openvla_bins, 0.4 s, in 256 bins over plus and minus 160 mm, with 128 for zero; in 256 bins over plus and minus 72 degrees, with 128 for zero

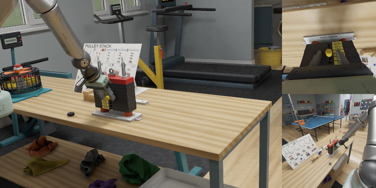R -147 12 1453, 40 66 64, -80 -10 60, 52. Base. Camera 1294, -9 -95 -28

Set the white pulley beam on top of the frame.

113 94 102 128 134 130 122 128 128 128
